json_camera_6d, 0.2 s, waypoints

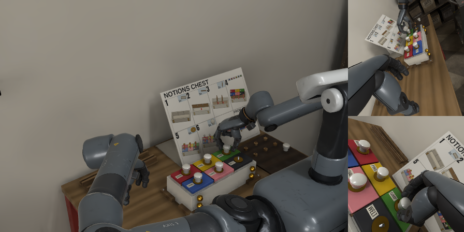R 194 111 1445, 1 87 50, -88 -23 41, 28, tips 17 24 123, 26 69 125, 6 69 124, -13 40 66. L -110 207 1095, 0 86 51, -43 45 -78, 66, tips 17 -6 124, 27 -88 125, 6 -88 125, -13 -40 67. Base. Camera 936, 0 -87 -50
{"right": {"position": [0.194, 0.111, 1.445], "rotation": [-0.472, 0.442, -0.762, -0.881, -0.230, 0.412], "gripper": 0.028, "thumb": [0.017, 0.024, 0.123], "index": [0.026, 0.069, 0.125], "middle": [0.006, 0.069, 0.124], "ring": [-0.013, 0.040, 0.066]}, "left": {"position": [-0.110, 0.207, 1.095], "rotation": [0.901, 0.221, -0.375, -0.435, 0.455, -0.777], "gripper": 0.066, "thumb": [0.017, -0.006, 0.124], "index": [0.027, -0.088, 0.125], "middle": [0.006, -0.088, 0.125], "ring": [-0.013, -0.040, 0.067]}, "base": [0.000, 0.000, 0.000]}

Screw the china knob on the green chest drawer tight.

{"right": {"position": [0.195, 0.109, 1.447], "rotation": [-0.236, 0.494, -0.837, -0.972, -0.115, 0.207], "gripper": 0.028, "thumb": [0.017, 0.025, 0.123], "index": [0.025, 0.069, 0.125], "middle": [0.006, 0.068, 0.124], "ring": [-0.013, 0.040, 0.066]}, "left": {"position": [-0.110, 0.207, 1.095], "rotation": [0.901, 0.220, -0.375, -0.435, 0.454, -0.778], "gripper": 0.066, "thumb": [0.017, -0.006, 0.124], "index": [0.028, -0.088, 0.125], "middle": [0.006, -0.088, 0.125], "ring": [-0.013, -0.040, 0.067]}, "base": [0.000, 0.000, -0.001]}
